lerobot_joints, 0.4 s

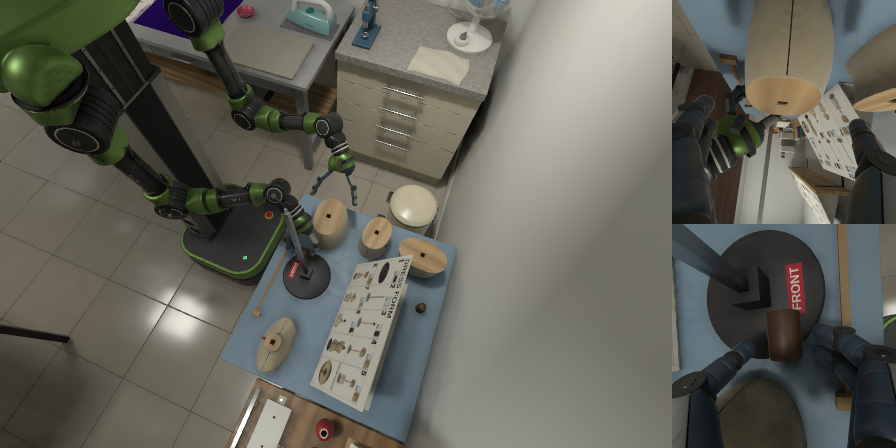R joints -25 0 102 -42 -63 -159, 541 -149 812, 20 -42 -88, -98 -5 -20, 54, tips 0 -36 145, 12 35 146, -12 35 146. L joints -3 6 106 32 -62 -155, 579 41 912, 8 -74 -67, 99 10 0, 126, tips 0 75 145, 12 -74 146, -12 -74 146. Torso joints 591. Base. Camera 804 -492 1921, -16 39 -91, 92 39 1
{"right_j1.pos": -25.3, "right_j2.pos": 0.0, "right_j3.pos": 102.4, "right_j4.pos": -42.3, "right_j5.pos": -62.9, "right_j6.pos": -158.8, "right_grip.pos": 43, "right_thumb_x.pos": 0.0, "right_thumb_y.pos": -36.1, "right_thumb_z.pos": 145.2, "right_index_x.pos": 11.5, "right_index_y.pos": 35.2, "right_index_z.pos": 146.4, "right_middle_x.pos": -11.5, "right_middle_y.pos": 35.4, "right_middle_z.pos": 146.4, "left_j1.pos": -3.0, "left_j2.pos": 6.5, "left_j3.pos": 106.2, "left_j4.pos": 31.9, "left_j5.pos": -61.7, "left_j6.pos": -154.6, "left_grip.pos": 100, "left_thumb_x.pos": 0.0, "left_thumb_y.pos": 74.8, "left_thumb_z.pos": 145.5, "left_index_x.pos": 11.5, "left_index_y.pos": -73.8, "left_index_z.pos": 146.4, "left_middle_x.pos": -11.5, "left_middle_y.pos": -73.9, "left_middle_z.pos": 146.4, "t1.pos": 591.2, "forward.pos": 0.0, "left.pos": 0.0, "turn_left.pos": 0.0}

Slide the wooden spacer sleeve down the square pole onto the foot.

{"right_j1.pos": -24.4, "right_j2.pos": -0.5, "right_j3.pos": 100.1, "right_j4.pos": -42.9, "right_j5.pos": -59.5, "right_j6.pos": -157.4, "right_grip.pos": 14, "right_thumb_x.pos": 0.0, "right_thumb_y.pos": -22.7, "right_thumb_z.pos": 144.3, "right_index_x.pos": 11.5, "right_index_y.pos": 24.0, "right_index_z.pos": 145.5, "right_middle_x.pos": -11.5, "right_middle_y.pos": 24.2, "right_middle_z.pos": 145.5, "left_j1.pos": -3.0, "left_j2.pos": 6.5, "left_j3.pos": 106.1, "left_j4.pos": 31.9, "left_j5.pos": -61.7, "left_j6.pos": -154.7, "left_grip.pos": 100, "left_thumb_x.pos": 0.0, "left_thumb_y.pos": 74.4, "left_thumb_z.pos": 145.2, "left_index_x.pos": 11.5, "left_index_y.pos": -73.2, "left_index_z.pos": 146.3, "left_middle_x.pos": -11.5, "left_middle_y.pos": -73.8, "left_middle_z.pos": 147.1, "t1.pos": 591.2, "forward.pos": 0.0, "left.pos": -0.1, "turn_left.pos": 0.0}
